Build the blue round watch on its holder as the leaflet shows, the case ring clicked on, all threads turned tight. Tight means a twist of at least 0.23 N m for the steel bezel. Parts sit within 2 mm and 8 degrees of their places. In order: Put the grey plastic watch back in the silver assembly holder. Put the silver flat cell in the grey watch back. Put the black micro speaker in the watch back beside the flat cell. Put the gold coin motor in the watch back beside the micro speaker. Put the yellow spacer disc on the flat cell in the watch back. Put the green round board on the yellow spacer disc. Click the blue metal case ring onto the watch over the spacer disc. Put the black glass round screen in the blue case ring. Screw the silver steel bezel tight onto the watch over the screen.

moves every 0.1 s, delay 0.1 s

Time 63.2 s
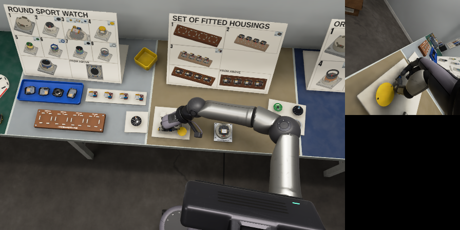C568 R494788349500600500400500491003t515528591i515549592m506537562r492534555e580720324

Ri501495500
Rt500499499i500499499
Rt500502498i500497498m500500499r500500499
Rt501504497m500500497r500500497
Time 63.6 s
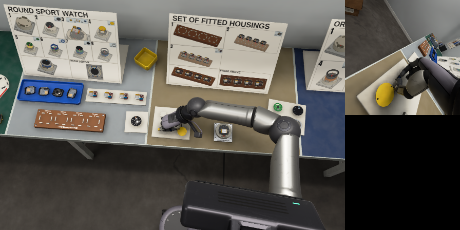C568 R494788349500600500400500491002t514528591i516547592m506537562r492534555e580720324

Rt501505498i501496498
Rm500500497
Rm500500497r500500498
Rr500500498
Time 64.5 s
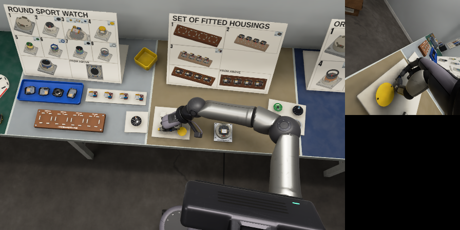C568 R494788348500600500400500491002t515528591i516547592m506537555r492535549e580719324

R508488500500501500500
R517485500500502500500e519493496
R532484500500504500500e532490492
R545484500500505500500e542491487
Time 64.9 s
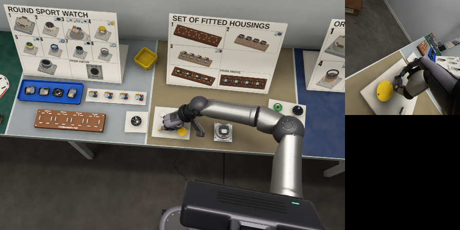C568 R499784349500600500400500492002t515528591i516547592m506537555r492535549e585717323

R557486501500505500500e552492481
R564488501500505500500
R568491501500505500500
R570493501499506500500
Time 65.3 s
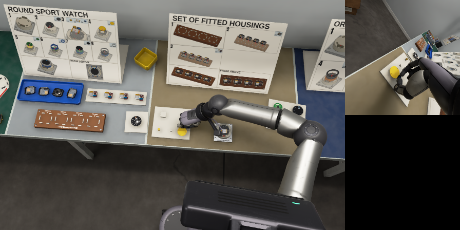C568 R517780349500600501400500498002t515528591i516547592m506537555r492535549e601715316

R569495501499506500500
R566497501500506500500e545503465
R558500501500505500500
R549502500500505500500
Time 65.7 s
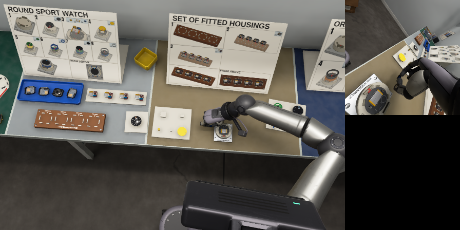C568 R538779350499600500400499504002t515528591i516547592m506537555r492535549e615715306

R536505500499505499500
R524507500500504499500
R514506500500503499500
hold
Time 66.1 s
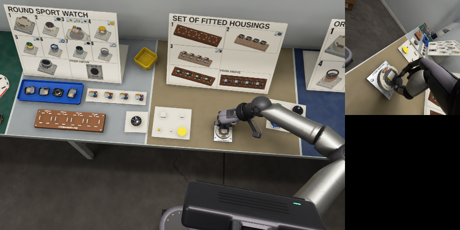C568 R547781350500600500400500509002t515528591i516547592m506537555r492535549e620716301

hold
R500500499
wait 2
R499501500
R499503500
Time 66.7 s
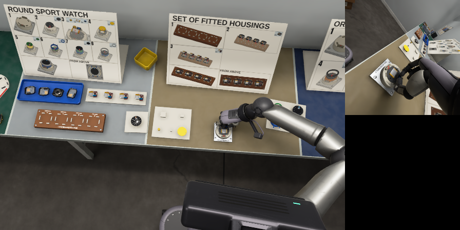C568 R548782350500600500400500510002t515528591i516547592m506537555r492535549e621716300

R499505500
R498505499
R499505499
R499505499
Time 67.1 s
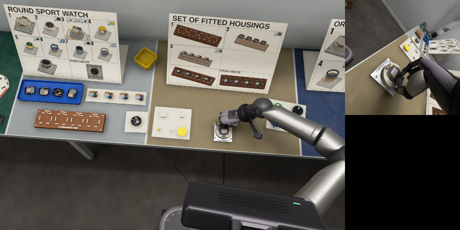C568 R548783350500600500400500510002t515528591i516547592m506537555r492535549e620716300

R499504499
R499503499
hold
R499501500
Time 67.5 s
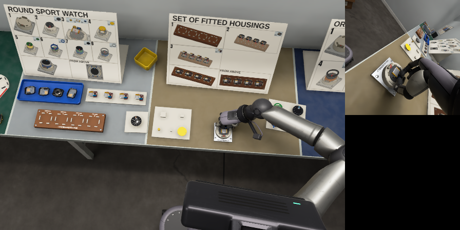C568 R548785350500600500400500510002t515528591i516547592m506537555r492535549e620717301

hold
hold
hold
Rt501502499i500498499
Rt499500500i500499500
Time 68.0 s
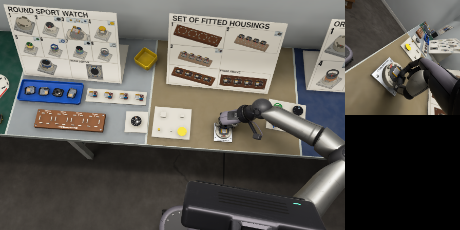C568 R548785350500600500400500510002t515528591i516547592m506537555r492535549e620717301

Rt500498500i500502500
Rt500497500i500503500
Rt500496500i500504500
Rt500499500i499505500m500500502r500500501
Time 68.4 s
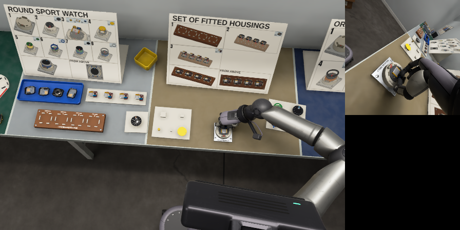C568 R548785350500600500400500510005t515526591i516549591m506537555r492535549e620717301

hold
Rm500500502r500499502
Rm500500504r500499504
hold
